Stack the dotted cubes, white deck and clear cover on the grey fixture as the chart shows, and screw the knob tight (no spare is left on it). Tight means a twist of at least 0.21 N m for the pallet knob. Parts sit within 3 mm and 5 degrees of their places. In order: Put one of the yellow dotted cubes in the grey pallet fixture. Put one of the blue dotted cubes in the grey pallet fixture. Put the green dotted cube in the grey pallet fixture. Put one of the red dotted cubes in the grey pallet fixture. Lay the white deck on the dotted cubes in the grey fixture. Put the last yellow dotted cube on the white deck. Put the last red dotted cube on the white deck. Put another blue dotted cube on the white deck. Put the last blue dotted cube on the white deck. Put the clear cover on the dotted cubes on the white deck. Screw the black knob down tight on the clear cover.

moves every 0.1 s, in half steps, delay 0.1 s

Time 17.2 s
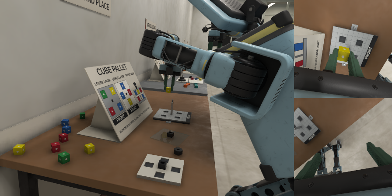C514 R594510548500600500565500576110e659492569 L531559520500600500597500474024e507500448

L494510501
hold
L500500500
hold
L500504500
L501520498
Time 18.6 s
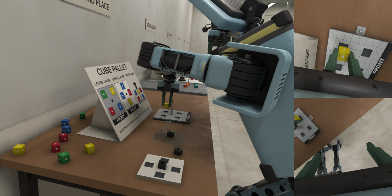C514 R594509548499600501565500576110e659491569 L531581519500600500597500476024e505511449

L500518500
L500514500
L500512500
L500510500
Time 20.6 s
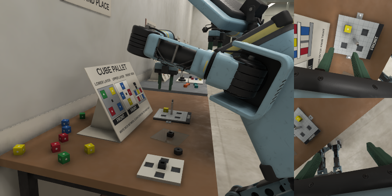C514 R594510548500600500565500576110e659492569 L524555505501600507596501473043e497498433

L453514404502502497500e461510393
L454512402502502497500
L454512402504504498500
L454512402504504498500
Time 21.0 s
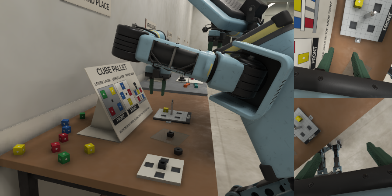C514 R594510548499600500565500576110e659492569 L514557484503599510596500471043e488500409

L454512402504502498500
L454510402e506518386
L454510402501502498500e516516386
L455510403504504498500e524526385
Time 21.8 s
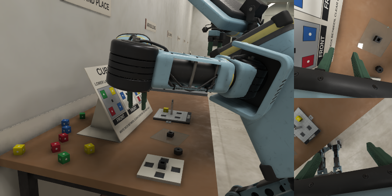C514 R594510548500600500565500576110e659492569 L493562440506598518595500468043e494511357

L454510402504502498500
L453510404504502498500
L449512406504502498500
L443514414504504498500
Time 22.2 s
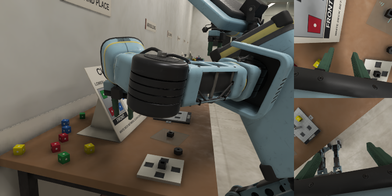C514 R594510548500600500565500576110e659492569 L483564419507598521594500466043e506517338

L426518439504504498500
L410522469504504498500
L406524511504502498500
L409524547506502499500
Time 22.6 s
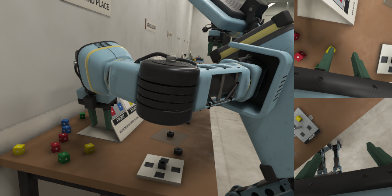C514 R594510548500600501565500576110e659492569 L466569407510596524593499464043e510519334

L415522566506504499500e435486579
L417520573504502498500e438486588
L418520576503502500500e442490596
L420522575504502501500e448498601
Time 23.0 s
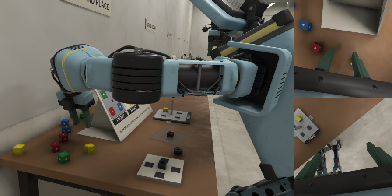C514 R594510548500600501565500576110e659491569 L447574421513595528592499462043e497517351

L423518575504502501500
L428518571503502500500
L444514558503502500500
L459510544503500500500
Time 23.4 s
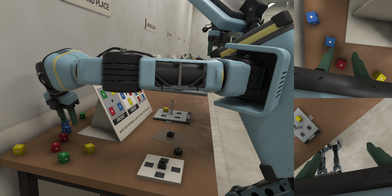C514 R594510548500600501565500576110e659491569 L430578435514594530592499460043e487518374

L478506526
hold
L499500502
hold
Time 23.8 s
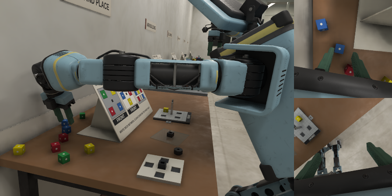C514 R594510548500600501565500576110e659491569 L426579440514594531592499460043e485520386

L499502502
L497516508502502501500
L492534514
L494542515502502501500
L498540513
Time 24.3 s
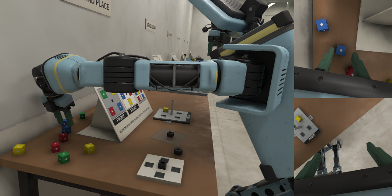C514 R594510548500600501565500576110e659492569 L425583441514594532591500460043e485522388

L500524507
hold
hold
L500500500500500500460
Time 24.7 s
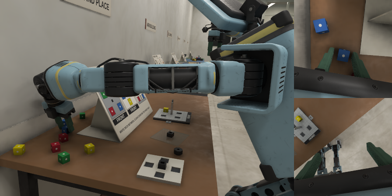C514 R594510548500600501565500576110e659492569 L425589443514594532591501459043e485525391

L500500500500500500460
L500500500500500500462
hold
hold
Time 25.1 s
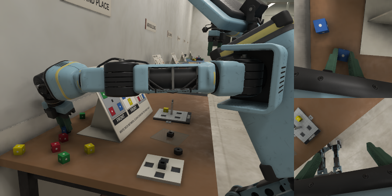C514 R594510548500600501565500576110e659492569 L425589443514594532591501459024e485525391

hold
L500476500
L502452497e501468486
L519450482499492502500
L535458467498484499500
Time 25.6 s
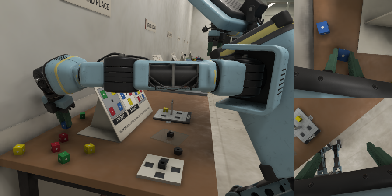C514 R594510548500600500565500576110e659492569 L425582442513594532592501460024e485521389

L548466453501480498500
L562474442500478500500
L575482431500478500500
L577484428501478498500
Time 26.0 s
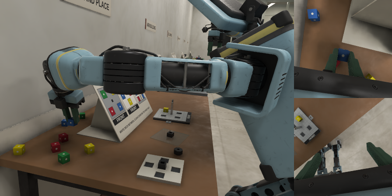C514 R594510548500600500565500576110e659492569 L438575431507594533597501475024e490517366

L577484428501478498500
L576484430501478498500
L579484432500476497500
L583484437500474497500
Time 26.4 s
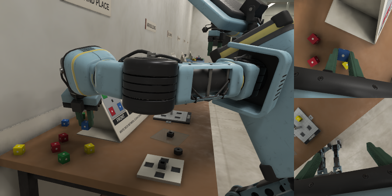C514 R594510548500600500565500576110e659492569 L455571415502594535600501492024e503518342

L588484457498472499500
Re500500500 L594482486500470500500e559518452
L591484522500470500500e534516475
L579486555501472498500
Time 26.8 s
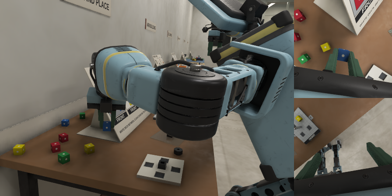C514 R594510548500600500565500576110e659492569 L475567409494594534599501515024e519521327

L569490575500474497500
L560492586501476498500
L555492590501476498500
L557490591500476500500
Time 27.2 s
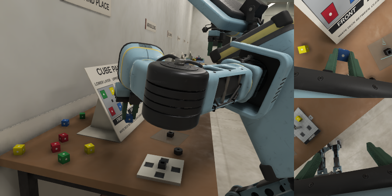C514 R594510548500600501565500576110e659492569 L490565426488594532594500534024e513520332

L557490591502476501500
L557492591503476500500e431468601
L556492588503476500500e436462614
L556490588503478500500e445464629
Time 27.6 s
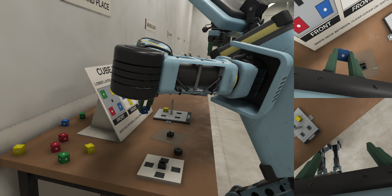C514 R594509548500600501565500576110e659491569 L503563446483594529587500550024e497514352

L558492589501478498500e455468639
L557492591501476498500e469466647
L558492589501476498500e484468646
L558490589503478500500
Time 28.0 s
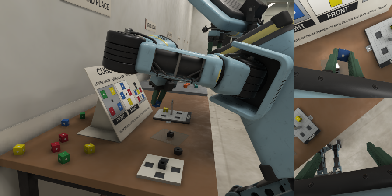C514 R594510548500600501565500576110e659492569 L515561465478594526576500565024e487506382

L559492588502478501500
L559492588500476500500
L559490588501478498500e536482625
L557492586503478500500e546480615
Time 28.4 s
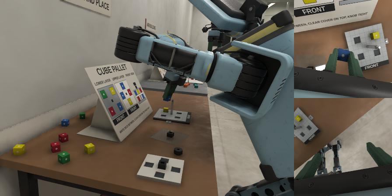C514 R594510548500600501565500576110e659491569 L528559485474594521564500577024e489501414

L557492586503478500500e552486607
L556492588501478498500e560494603
L556504585501476498500e565502597
L552526577502474501500e565512587
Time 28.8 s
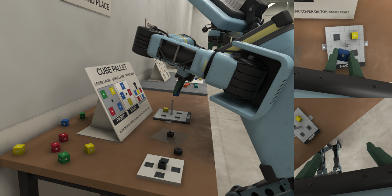C514 R594510548500600501565500576110e659492569 L541558504471594516549500587024e501498439

L540554560502472501500
L520580533503474500500
L504586511503480500500
L499568502503486500500
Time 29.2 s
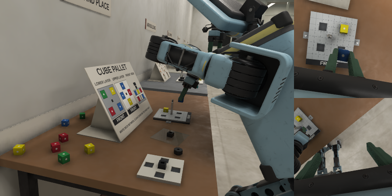C514 R594510548500600501565500576110e659492569 L548572515468594510530500595024e513505455

L498540499501492498500
L500518497500496500500
hold
L500500500
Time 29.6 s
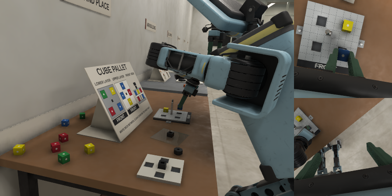C514 R594510548500600501565500576110e659492569 L548579515467594509524500597024e513511457

hold
L500506500
L496518499500498500500e500502500
L496524499
L498520499
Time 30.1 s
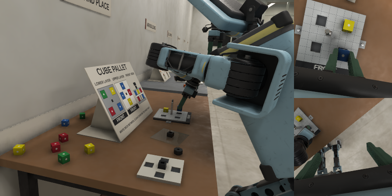C514 R594509548500600500565500576110e659492569 L547582515467594508523500597024e513511457

L500516500
L500514500
L500512500
L500508500
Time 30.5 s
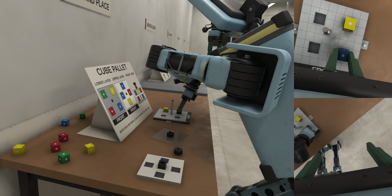C514 R594510548500600500565500576110e659492569 L547585515467594508523500597024e514513457

L500504500500500500514
L500502500500500500510
hold
hold
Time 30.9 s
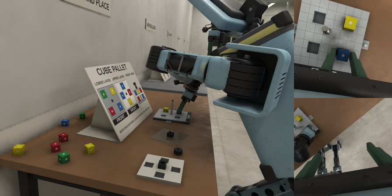C514 R594510548500600500565500576110e659492569 L547586515467594508523500597034e514514457

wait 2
L500476500500500500509
L501448498
L501422498500502497500
Re500500500 L501406498498504496500e494448485
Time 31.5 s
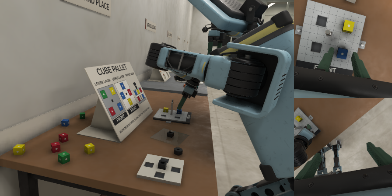C514 R594510548500600500565500576110e659492569 L547579514467594508524500597043e513511457

L496398492496506495500e491442478
L490404480498506493500e483450469
L472434454498506493500e462466448
L456464429498508493500
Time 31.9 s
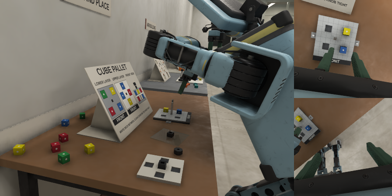C514 R594510548499600500565500576110e659492569 L546557511472596509528499596043e511500452

L446490416496508495500
L444506412496506495500
L442512411496506495500
L442512411498506496500e451510395
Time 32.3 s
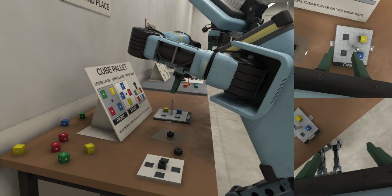C514 R594510548500600500565500576110e659491569 L534555493477597509534500594043e497499434

L442512411498504496500e459510391
L444510412496504495500e468516390
L444510412496506495500e476518383
L443512409496506495500
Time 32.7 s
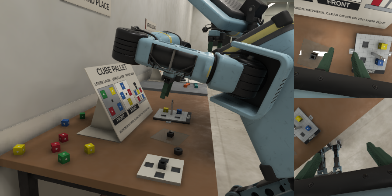C514 R594510548500600500565500576110e659492569 L521558473481598509538499593043e488502410

L443512409496506495500
L442512411496506495500
L442510411495506496500
L444510412495506496500
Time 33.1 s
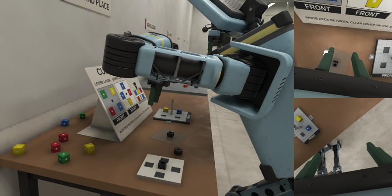C514 R594510548500600500565500576110e659492569 L508560453485599508542499591043e486508382

L445510410496504495500e536520389
L443510409496504495500e544516395
L442510411496506495500
L444510412495506496500
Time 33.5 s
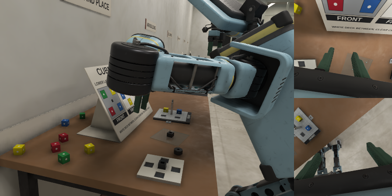C514 R594510548500600500565500576110e659492569 L496562433489599507546499589043e494513357

L445510410495506496500
L444512412496506495500
L440512414496506495500
L437516417495506496500
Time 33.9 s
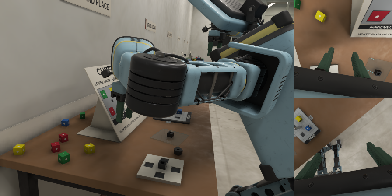C514 R594510548500600500565500576110e659492569 L483565414493600505550499586043e505518339

L431520425495506496500
L425526433495506496500
L418530443496508495500
L412534453496508495500
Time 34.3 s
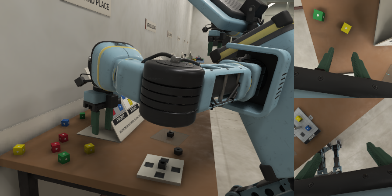C514 R594510548500600500565500576110e659492569 L468570398497600502554500584043e512519333

L411538465495506496500
L415538476497506498500
L434530485498504499500
L456520492497502500500
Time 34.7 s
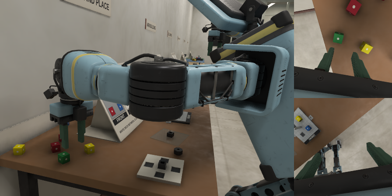C514 R594510548500600501565500576110e659492569 L449578390500600501558499581043e506520338

L477510497
hold
hold
hold
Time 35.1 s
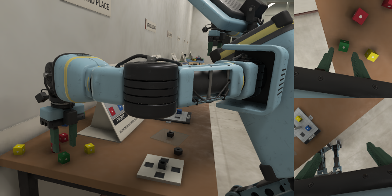C514 R594510548500600501565500576110e659492569 L445580389500600500559500581043e504520341

L496518505500502500500
L492538507
L494544505502502501500
L496536502
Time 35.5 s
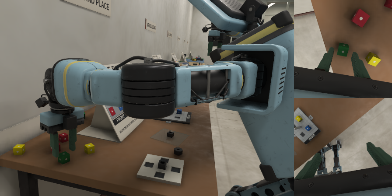C514 R594510548500600501565500576110e659492569 L444585390500600500560500580043e503521343

L500520500
hold
hold
L499500502500500500460
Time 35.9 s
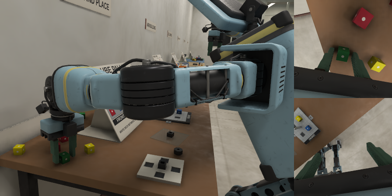C514 R594510548500600501565500576110e659492569 L444589390500600500560500580043e502521343

L499500502500500500460
L500500500500500500460
L500500500500500500472
hold
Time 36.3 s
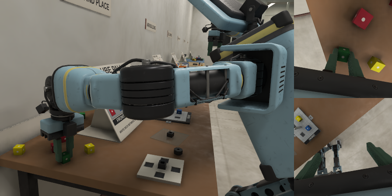C514 R594510548500600501565500576110e659492569 L443589390500600500560500580024e502522343

hold
L500474500
L507452500
L538452506500496500500
L572464514501492498500
